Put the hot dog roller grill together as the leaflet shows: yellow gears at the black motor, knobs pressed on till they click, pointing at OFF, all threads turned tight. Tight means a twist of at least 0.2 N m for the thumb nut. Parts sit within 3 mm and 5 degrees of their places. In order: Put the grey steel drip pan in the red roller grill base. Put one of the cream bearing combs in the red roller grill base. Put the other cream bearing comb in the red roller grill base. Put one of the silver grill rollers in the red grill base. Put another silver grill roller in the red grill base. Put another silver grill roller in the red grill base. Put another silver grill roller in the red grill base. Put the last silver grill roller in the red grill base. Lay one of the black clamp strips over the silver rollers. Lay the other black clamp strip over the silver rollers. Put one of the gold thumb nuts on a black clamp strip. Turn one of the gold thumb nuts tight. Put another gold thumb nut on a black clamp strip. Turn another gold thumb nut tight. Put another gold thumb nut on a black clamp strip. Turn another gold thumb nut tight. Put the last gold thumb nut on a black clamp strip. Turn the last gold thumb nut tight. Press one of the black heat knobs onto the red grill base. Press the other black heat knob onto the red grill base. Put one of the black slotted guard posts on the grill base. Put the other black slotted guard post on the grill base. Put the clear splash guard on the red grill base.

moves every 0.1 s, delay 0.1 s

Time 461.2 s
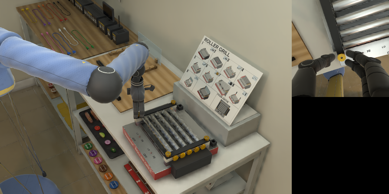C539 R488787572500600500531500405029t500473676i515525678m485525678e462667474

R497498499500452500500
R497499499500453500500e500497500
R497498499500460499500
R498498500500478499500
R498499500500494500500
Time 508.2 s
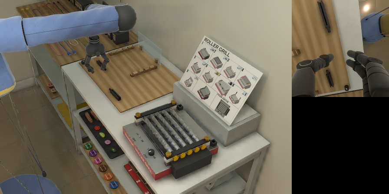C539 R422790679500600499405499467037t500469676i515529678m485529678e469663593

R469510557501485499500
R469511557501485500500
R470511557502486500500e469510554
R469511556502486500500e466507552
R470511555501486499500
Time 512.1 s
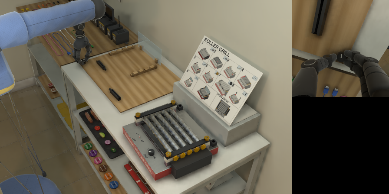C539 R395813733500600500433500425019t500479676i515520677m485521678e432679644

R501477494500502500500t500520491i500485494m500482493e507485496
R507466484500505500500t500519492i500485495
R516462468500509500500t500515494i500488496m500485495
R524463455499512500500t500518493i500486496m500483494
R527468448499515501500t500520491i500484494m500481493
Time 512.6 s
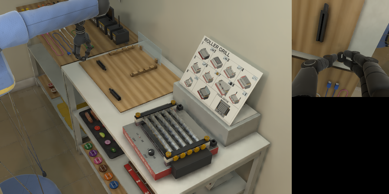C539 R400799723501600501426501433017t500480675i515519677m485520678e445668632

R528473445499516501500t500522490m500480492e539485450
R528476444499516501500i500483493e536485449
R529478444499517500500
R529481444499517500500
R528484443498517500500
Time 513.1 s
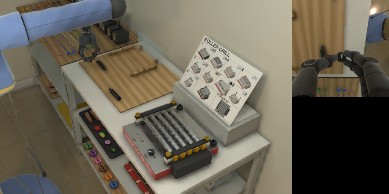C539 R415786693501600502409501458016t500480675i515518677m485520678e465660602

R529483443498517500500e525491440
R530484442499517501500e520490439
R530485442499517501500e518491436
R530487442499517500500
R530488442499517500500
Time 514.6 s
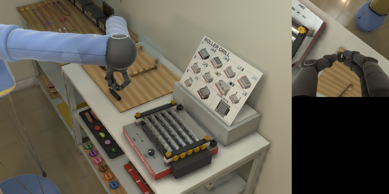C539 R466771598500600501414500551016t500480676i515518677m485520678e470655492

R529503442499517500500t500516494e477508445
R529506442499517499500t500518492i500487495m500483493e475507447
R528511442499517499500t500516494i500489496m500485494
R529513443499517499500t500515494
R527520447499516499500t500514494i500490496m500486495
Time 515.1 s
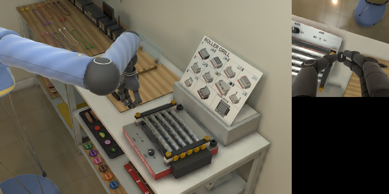C539 R483775567500600500435499576016t500480676i515518677m485520678e457660465

R524530452500514499500t500516493i500488496m500485494
R518535464500511499500t500519492i500487495m500483493
R510535479500507499500t500521491i500485494m500481492e497507494
R504526492
R500511499
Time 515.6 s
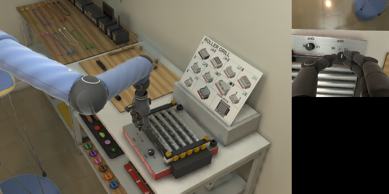C539 R493792547499600500452499588016t500480676i515518677m485520678e452665457

hold
hold
hold
hold
hold
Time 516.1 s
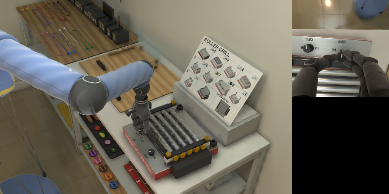C539 R493794547500600500452500588016t500480676i515518677m485520678e452665457

hold
hold
R498497501
hold
R498498501
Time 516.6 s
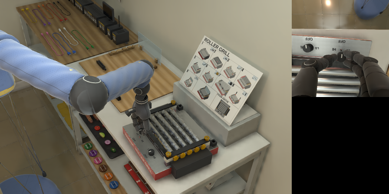C539 R493794547500600500452500588016t500480676i515518677m485520678e452665457

hold
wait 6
R498498500
R498498499
hold
hold
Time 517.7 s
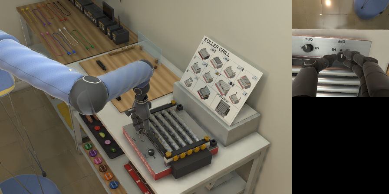C539 R493794547500600500452500588016t500480676i515518677m485520678e452665457

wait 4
R494505498499498500500
R490512495499496500500
R492511496500496500500
R496506499
R498504500
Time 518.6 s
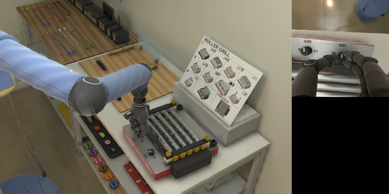C539 R491798546500600500448500585016t500480676i515518677m485520678e452666457

R498503500
R498502501
Rt500515494i500489496m500485494
R499498500t500514495i500491497m500486495
hold
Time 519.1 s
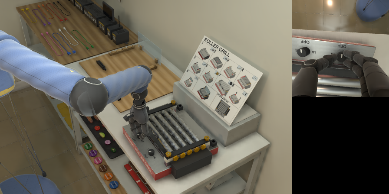C539 R491800546500600500448500585016t500480676i515518677m485520678e452666457

hold
R498500500
R498503500
R499504501
R499504501
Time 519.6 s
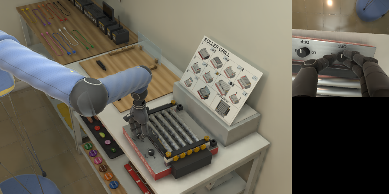C539 R491801546500600500448500585017t500480676i515518677m485520678e452667457

R498504500t500516493i500490496m500485494
R499506500t500519492i500488496m500484494
R499507500t500521491i500487495m500482493
Rt500523490i500484494
hold
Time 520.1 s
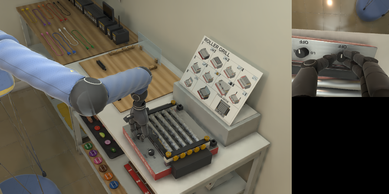C539 R491801546500600500448500585016t500480676i515517677m485519677e452667458

Ri500484494
hold
hold
R499506500
R499507500
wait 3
R499502501
R498498501
R498496500
R499495501
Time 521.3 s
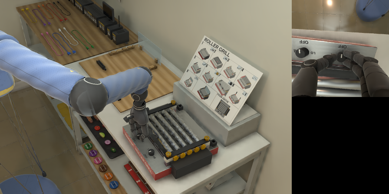C539 R491801545500600500448500585016t500480676i515517677m485519677e452667457

R498495501
hold
hold
R499495501
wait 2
Rt500511496i500492497m500491497
Rt500499500i500499500m500499500
Rt500499500i500501500m500501500
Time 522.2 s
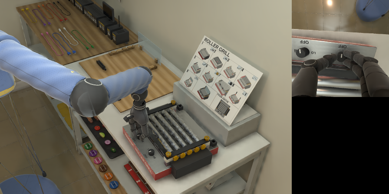C539 R491801546500600500448500585018t500479676i515518677m485520678e452667457

Rt500498500i500503500m500503500
Rt500497500i500504500m500504500
Rt500493500i500508500m500508500
Rt500493500i500508500
Rm500505500
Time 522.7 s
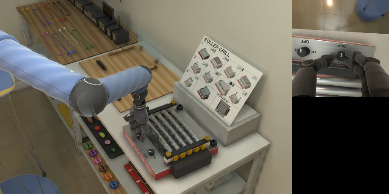C539 R491800546500600500448500585032t500472677i515526677m485526678e452667457

hold
Ri500502501
R498490500
R498474500
R496461506500502500500e497491495
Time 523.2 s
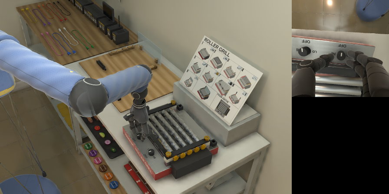C539 R491795545500600500448500585037t500470676i515529678m485529678e451666455

R492456517499504500500e503489503
R488459531499507500500e511489515
R483467545498510500500
R479476555498512500500
R477485559498514499500
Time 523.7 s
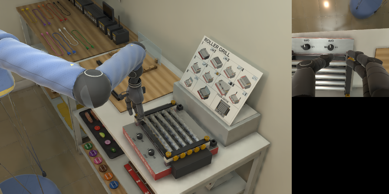C539 R484777564501600499461502592037t500470676i515529678m485529678e458660466

R476491559498514499500e530491555
R475494559498514499500e528492558
R475497560499514499500e526496560
R475500559499514499500e522500561
R476500560499514499500e520499564
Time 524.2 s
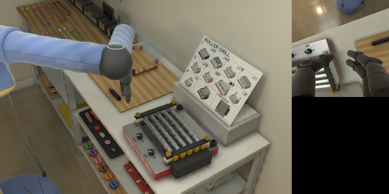C539 R472774596503600495487506599037t500470676i515529678m485529678e473656499

R476505558499514498500e516505566
R477503560499514498500e513504567
R476506559499514498500e510506566
R476506559500514498500e505508566
R475508558500514498500e501508567
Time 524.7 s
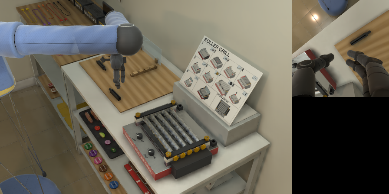C539 R460778628505599491515508599037t500470676i515529678m485529678e479658538

R476509558500514498500e498510565
R477507559500513497500
R476510557499513497500
R476510558500514497500
R476511557500514497500e483501565
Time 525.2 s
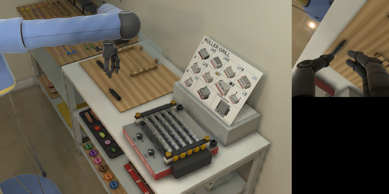C539 R448784660507599487540509591037t500470676i515529678m485529678e474664575

R477510554500513497500
R478509554500512497500e478501560
R477511554500512497500
R478511557501513496500
R477513557501514496500e468518557
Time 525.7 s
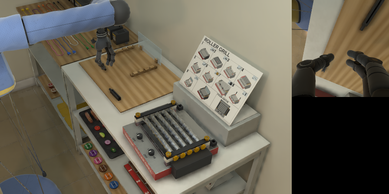C539 R436791690509598484562507578037t500470676i515529678m485529678e461667609

R477514557500513496500e463517556
R476514558500513496500e458517556
R476514556501513496500e455513556
R478514552501512496500e452504553
R481512546501511496500e453504546
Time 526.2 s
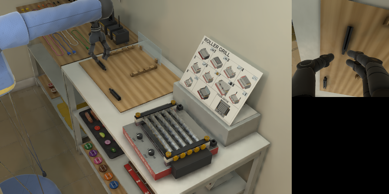C539 R424799720510598481580503560037t500470676i515529678m485529678e437673640

R485508536501508497500e459503538
R490506524501505498500e470502525
R496501512e485501512
Re496502503
hold
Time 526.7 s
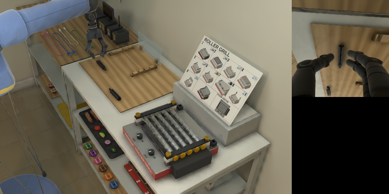C539 R420802732511597481585501553037t500470676i515529678m485529678e424673651

hold
R499499499
hold
R499500499
hold
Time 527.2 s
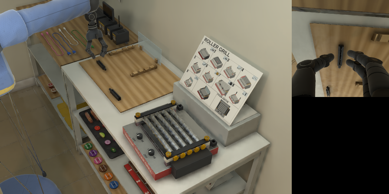C539 R420802732512597481585500553037t500470676i515529678m485529678e425673651

hold
hold
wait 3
R500512499500500499500
R500525499499500499500
R499527499
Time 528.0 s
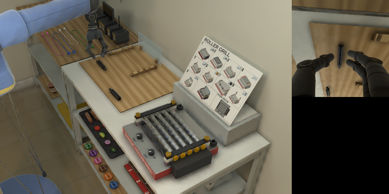C539 R420806731512597481585500553037t500470676i515529678m485529678e423677652

R499519500500500499500
R499509500
hold
hold
hold
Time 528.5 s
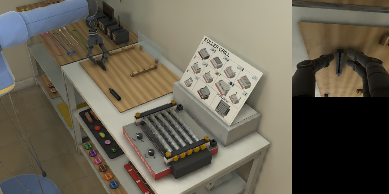C539 R421813732513597480585499553037t500470676i515529678m485529678e421681653

hold
Rt500505500i500495500m500496500
hold
Rt500505500i500495500m500496500
R498500498t500505500i500495500m500496500
Rt500505500i500495500m500496500
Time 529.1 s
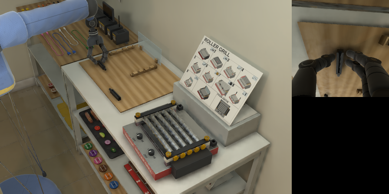C539 R421813732513597481585499553028t500475676i515526678m485525678e422681652

Rt500505500i500495500m500496500
Rt500505500i500495500m500496500
Rt500505500i500495500m500496500
Rt500499500i500495500m500495500
Rt500503499i500497499m500498499
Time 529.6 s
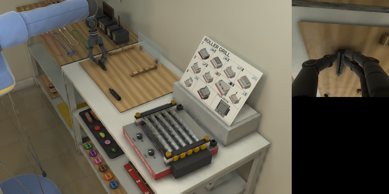C539 R421813732513597481585499553018t500480677i515520678m485519678e422681652

Rt500511495i500492497m500493497
Rt500519492i500488495m500489495
R500492498t500520491i500487495m500487495
R502477495501500501500t500518492i500486495m500486495e511484493
R509465489503500502500t500512495i500490497m500490497e525469483
R518460479506500503500t500513495e542464466
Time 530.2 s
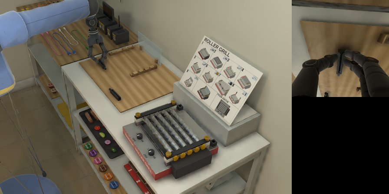C539 R422807730512598482585499553014t500483676i515520678m485519678e428673648

R525462472508501504500t500515494i500488496m500488496
R529465468508501505500t500517493i500487495m500486495
R529470468508500506500i500486495e549482442
R530473468509500506500e545485438
R529475467509501506500m500485494e541488436
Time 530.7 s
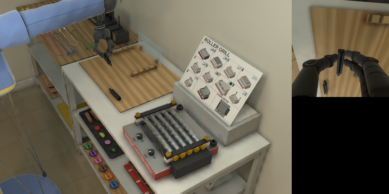C539 R434791717506600495585498553014t500483676i515520678m485519678e450661625

R530475466509501506500e538491432
R531476466510500506500e533494431
R532479465510500506500e530497427
R533479464510501506500e526500425
R534479463510501506500e521503426
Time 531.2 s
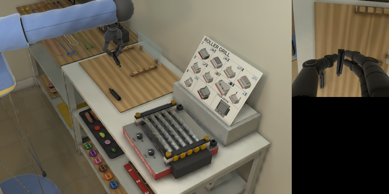C539 R452778697495599515586497551014t500483676i515520678m485519678e473655580

R534480462511500507500e516503425
R535481461512500507500
R537481459512500507500
R539481456512501507500e502509424
R541481455513501508500e498510424
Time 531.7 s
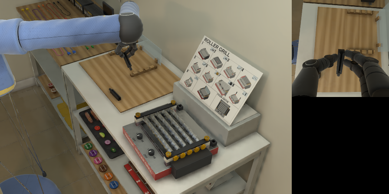C539 R472768676483592535586497550014t500483676i515520678m485519678e479657538

R542482454514500508500e493512429
R542484453514500508500e491513434
R542484454514500508500e490513442
R542488453513500508500e489514451
R543489453513501508500e489513458
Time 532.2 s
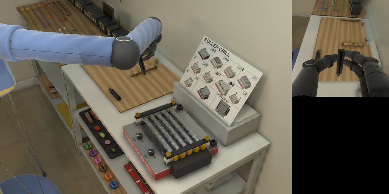C539 R495759652471577557587497549014t500483676i515520678m485519678e474663503

R543489453514501508500e489514464
R542491452514500508500e490514473
R542495452514500508500e493514482
R543499453514501508500
R542501453514501508500
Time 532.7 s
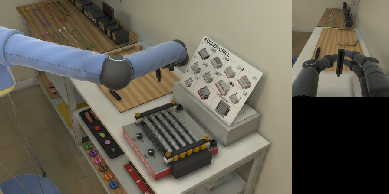C539 R519754626461555574588498548014t500483676i515520678m485519678e469669488

R542507453514500508500
R541512455514500508500
R537522460512500508500
R531532465510500507500e507541533
R520536477508500504500e505543533
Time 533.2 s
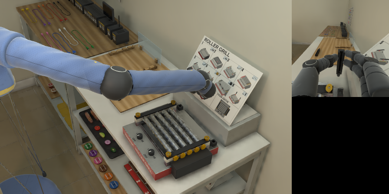C539 R542761602455530584588500547014t500483676i515520678m485519678e470684495

R508534488504501502500e503538531
R500521498502501501500e501527524
R497508501
Rt500512495i500489496m500488496
Rt500511496i500490496m500490496
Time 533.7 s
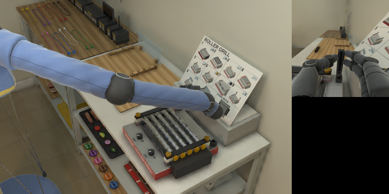C539 R547772597454523586588499547014t500483676i515520678m485519678e470693501

hold
hold
hold
hold
hold
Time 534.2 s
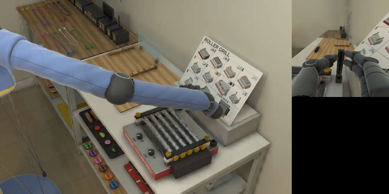C539 R547773597454523586588500547015t500482676i515520677m485519677e470693501

R497497501
R497497502
R498497501
hold
hold
hold
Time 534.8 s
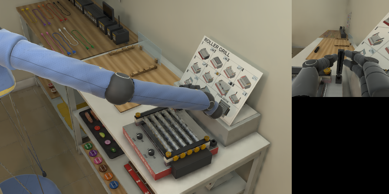C539 R547772597454523586588500547015t500482676i515520677m485519677e470693501

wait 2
R498503499501501499500
R498508498501502498500
R498509498
R498505499
R498504501
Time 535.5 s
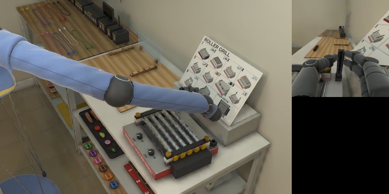C539 R547776597456523587589498546015t500482676i515520677m485519677e470695501

R498503500500501500500
R498501500
R498499499
hold
hold
R498501501
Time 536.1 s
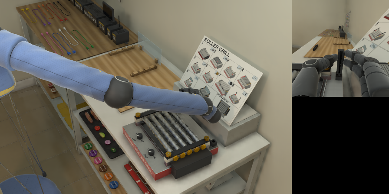C539 R547778597457523587589498545015t500482676i515520677m485519677e469696501

R498505501
R498507500
R498506500
hold
hold
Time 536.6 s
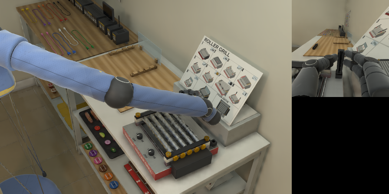C539 R547781597457523587589498545015t500482676i515520677m485519677e469699503

R498498500
hold
Rt500509497i500493498m500492498
Rt500503499i500498499m500497499
Rt500499500i500501500m500501500
Rt500498500i500502500m500502500
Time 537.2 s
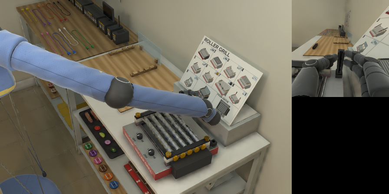C539 R547782597457523587589498545017t500481677i515521678m485520678e469699503

Rt500497500i500503500m500503500
Rt500496500i500504500m500504500
Rt500491500i500507500m500507500
Ri500504500m500505500
Ri500503500
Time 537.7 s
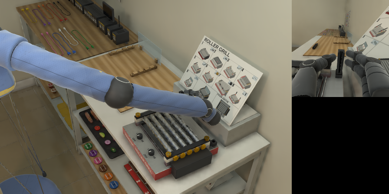C539 R547781597457523587589498545032t500472677i515527678m485527678e469699503

hold
R498496500m500501500
R498485500
R498472500
R498464500
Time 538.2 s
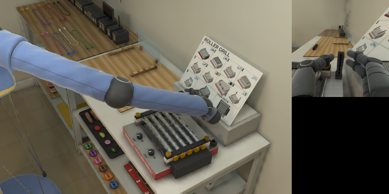C539 R547776597457523587589498545035t500471677i515528678m485528678e469695500

R498463500
R498469500
R498477500
R498487501
hold
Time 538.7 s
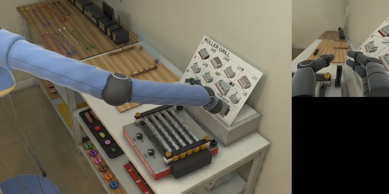C539 R547763597457523587589498545035t500471677i515528678m485528678e469688494

R498498500
hold
hold
hold
B501503499
B505511496
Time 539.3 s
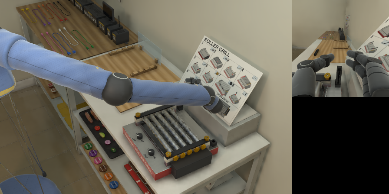C539 R547763597457523587589498545035t500471677i515528678m485528678e469688494

B511522492
B516533488
B521542485
B525549482
B527554480
